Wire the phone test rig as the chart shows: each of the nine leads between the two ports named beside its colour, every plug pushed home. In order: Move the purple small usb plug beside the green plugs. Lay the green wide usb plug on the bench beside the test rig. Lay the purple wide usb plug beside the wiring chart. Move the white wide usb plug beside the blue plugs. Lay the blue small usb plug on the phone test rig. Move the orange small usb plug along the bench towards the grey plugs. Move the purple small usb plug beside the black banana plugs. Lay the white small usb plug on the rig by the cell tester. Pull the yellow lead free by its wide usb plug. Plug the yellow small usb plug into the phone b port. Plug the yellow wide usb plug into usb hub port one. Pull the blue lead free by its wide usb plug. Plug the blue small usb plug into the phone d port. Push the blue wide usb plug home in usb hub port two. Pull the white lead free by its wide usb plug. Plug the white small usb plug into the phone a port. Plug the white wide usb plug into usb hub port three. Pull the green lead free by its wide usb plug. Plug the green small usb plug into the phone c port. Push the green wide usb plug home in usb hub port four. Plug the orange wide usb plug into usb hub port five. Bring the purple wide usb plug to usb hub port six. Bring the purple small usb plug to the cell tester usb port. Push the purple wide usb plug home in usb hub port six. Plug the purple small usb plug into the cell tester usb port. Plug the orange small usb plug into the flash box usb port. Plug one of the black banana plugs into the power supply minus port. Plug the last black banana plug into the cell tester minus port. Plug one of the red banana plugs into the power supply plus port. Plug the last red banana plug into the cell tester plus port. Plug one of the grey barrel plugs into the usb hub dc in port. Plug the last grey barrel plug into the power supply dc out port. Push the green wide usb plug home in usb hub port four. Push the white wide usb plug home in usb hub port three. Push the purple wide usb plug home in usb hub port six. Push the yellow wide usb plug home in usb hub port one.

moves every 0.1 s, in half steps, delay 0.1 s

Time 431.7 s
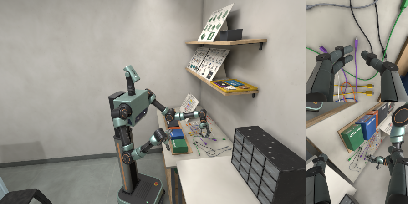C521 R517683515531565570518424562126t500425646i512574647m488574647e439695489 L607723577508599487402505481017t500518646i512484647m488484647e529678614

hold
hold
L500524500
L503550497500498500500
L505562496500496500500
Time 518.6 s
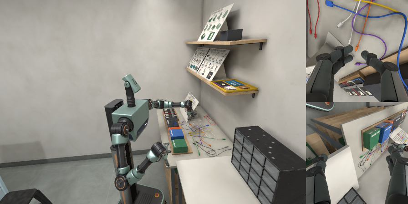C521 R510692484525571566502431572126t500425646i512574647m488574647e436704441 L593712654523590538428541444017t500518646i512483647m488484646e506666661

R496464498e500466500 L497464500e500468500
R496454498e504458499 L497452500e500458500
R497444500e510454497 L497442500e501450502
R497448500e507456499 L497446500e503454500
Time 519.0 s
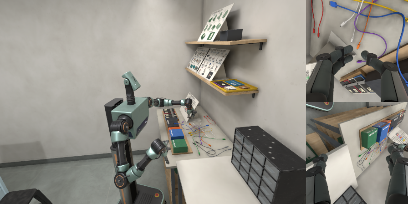C521 R509686484525571566502431572126t500425646i512574647m488574647e436698441 L593706654523590537428541444017t500518646i512483647m488484646e506659661

R499454498e503456500 L497452500e502458499
R499460498e498460501 L496460498e500464497
R497454500e503458500 L497454500e502460499
R497454500e503458500 L497454500e502458499
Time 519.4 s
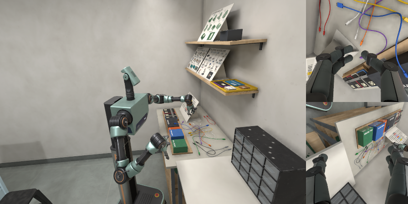C521 R510676484525571566502431572126t500425646i512574647m488574647e437688441 L593696654523590537428541444017t500518646i512483647m488484646e506649662

R496458498e500458500 L497456500e502460499
R496460498e498460501 L496458498e500462497
R497456500e501458502 L497454500e500460497
R497456500e503458503 L497454500e502460499
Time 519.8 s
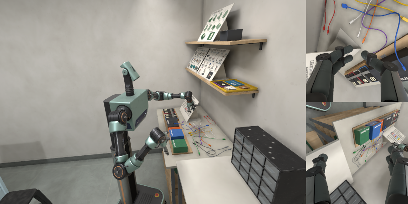C521 R509667484525571566502431572126t500425646i512574647m488574647e437679440 L593687654523590537428541444017t500518646i512483647m488484646e506640662

R497460500e500460503 L497460500e500464497
R497472500e492464506 L496472498e499472496
R499486498e494480505 L497486500
L497494500
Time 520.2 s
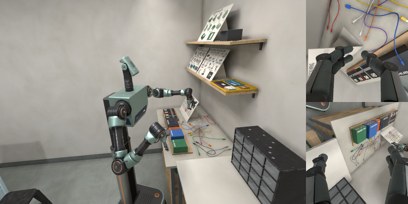C521 R510659484525571566502431572126t500425646i512574647m488574647e436671441 L593679654523590537428541444017t500518646i512483647m488484646e506632661

hold
hold
R496498498
hold
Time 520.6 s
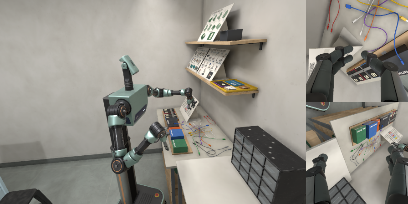C521 R510659484525571566502431572126t500425646i512574647m488574647e436670442 L593679654523590538428541444017t500518646i512483647m488484646e506632661

B497503497
B492510491
B485518483
B479527476
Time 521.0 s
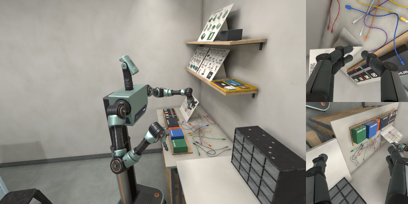C521 R508659484526570566503431572126t500425646i512574647m488574647e434670443 L593678653523590538427541445017t500518646i512483647m488484646e506632662

B474534470
B469540464
B464545458
B462549455
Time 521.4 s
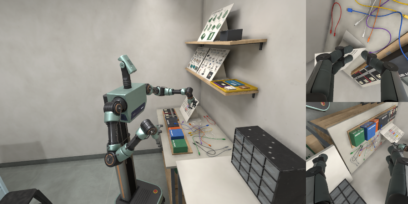C521 R497659495531570564509431572126t500425646i512574647m488574647e420670460 L597678656526590535423542452017t500518646i512483647m488484646e511632672

B460553453
B459555451
B458556449
B459555450
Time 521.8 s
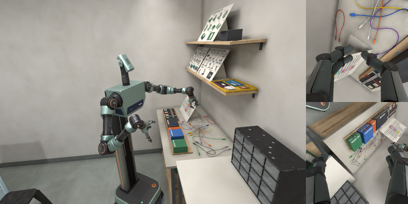C521 R482659513540570559519431570126t500425646i512574647m488574647e401670489 L603678659531590531417542463017t500518646i512483647m488484646e520632687

B459554451
B460552453
B464548457
B468542462
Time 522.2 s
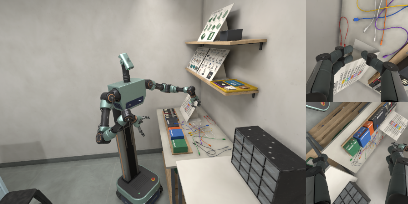C521 R470659535548571552529431566126t500425646i512574647m488574647e385670522 L610679662535590526413541475017t500518646i512483647m488484646e532632700

B473535468
B477528473
B483522480
B490513488
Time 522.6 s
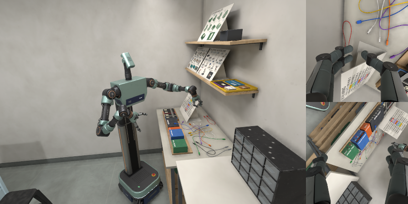C521 R463658551553571547536431563126t500425646i512574647m488574647e377670546 L615679663537590523410541484017t500518646i512483647m488484646e541633709

B495506495
hold
hold
hold
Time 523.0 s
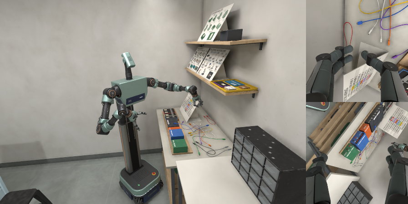C521 R462659554554571546537431562126t500425646i512574647m488574647e376670552 L616679663538590522410541486017t500518646i512483647m488484646e543633711

hold
hold
hold
hold
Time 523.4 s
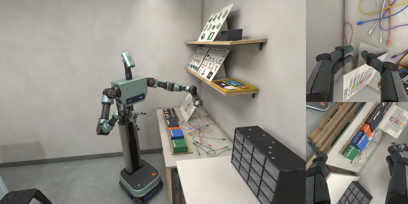C521 R462659554554571546537431562126t500425646i512574647m488574647e376670552 L616679663538590522410541486017t500518646i512483647m488484646e543632711

hold
L486540509501496510500
L475584520501492523500
L471606527502492527500
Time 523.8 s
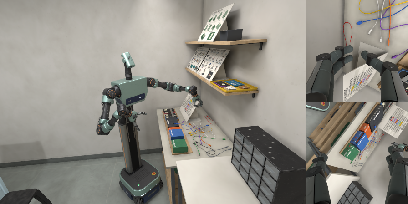C521 R462659554554571546537431562126t500425646i512574647m488574647e376670552 L615681664535591522409539485017t500518646i512483647m488484646e543634711

L472604529502492527500
L470602530499490527500
L472600531496486527500
L471600534495482525500
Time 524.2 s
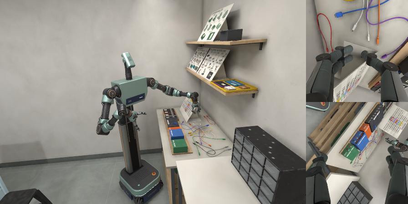C521 R462659554554571546537431562126t500425646i512574647m488574647e376670552 L609704669515596525404520479017t500518646i512483647m488484646e539645705

L472592531494482521500
L480558522496488511500
L491520510
hold
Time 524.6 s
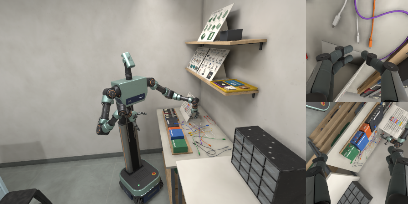C521 R462659554554571546537431562126t500425646i512574647m488574647e376670552 L604723675497598522406505467017t500518646i512483647m488484646e537651701

hold
L497496500
hold
hold
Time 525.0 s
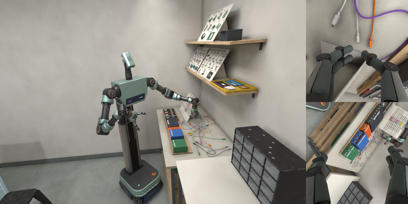C521 R462659554554571546537431562126t500425646i512574647m488574647e376670552 L604723676498598522406505467017t500518646i512483647m488484646e536651701

L499498498
hold
hold
hold
L500522500500496500500
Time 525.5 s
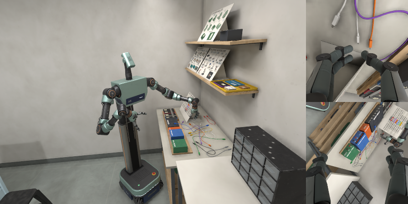C521 R462659554554571546537431562126t500425646i512574647m488574647e376670552 L604723675498598522406505467017t500518646i512483647m488484646e536652700

L502550499500490500500
L501564494499488498500
L501560494499490498500
L499544498500494500500
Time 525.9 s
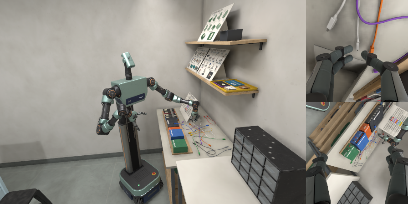C521 R462659554554571546537431562126t500425646i512574647m488574647e376670552 L605733675496598521408505461017t500518646i512483647m488484646e536655694

L498526501
L498518501
L498516501500500497500
L497510500
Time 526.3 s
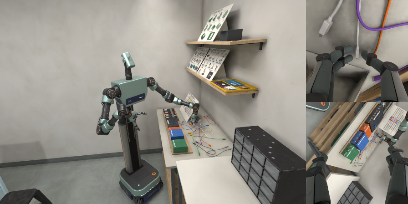C521 R462659554554571546537431562126t500425646i512574647m488574647e376670552 L605740675496598521409505460017t500518646i512483647m488484646e536658689

L497502500
hold
hold
L496504501t500495500i500505500m500504500
L497506503
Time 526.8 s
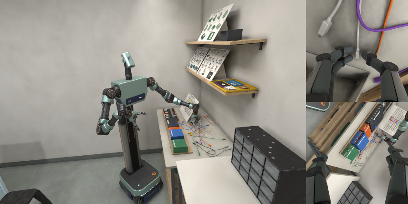C521 R461659554554571546537431562126t500425646i512574647m488574647e376670552 L605740675497598522409506460017t500518646i512483647m488484646e536658688

Lt500494500m500504500
L494506502t500494500i500505500m500504500
Lt500495500i500505500m500504500
Lt500494500i500505500m500505500
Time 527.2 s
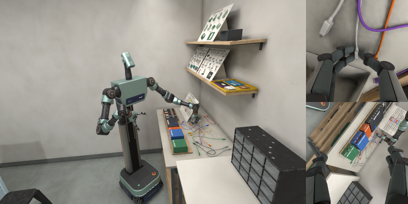C521 R461659554554570546537431562126t500425646i512574647m488574647e376670552 L605740675497598521409507460007t500511646i512486647m488488647e536658688

Lt500500499i500506500m500499500
hold
Li500507499
Li500507499
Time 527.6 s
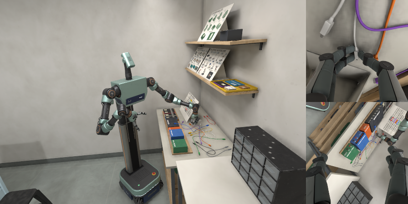C521 R461659554554570546537431562126t500425646i512574647m488574647e376670552 L605740675498598521409507460006t500510645i512487647m488488647e536658688

Li500507499m500501500
Li500502499
Lt500495498i500505498m500504498
Lt500491496i500508497m500507497
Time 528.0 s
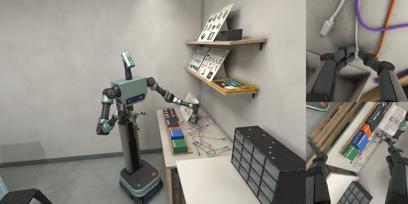C521 R461659554554570546537431562126t500425646i512574647m488574647e376670552 L605740675498598521409507460005t500511645i512489647m488488647e536658688

Lt500490496i500509497m500508497
L492504499i500509497
L492492499500502503500
L494478499
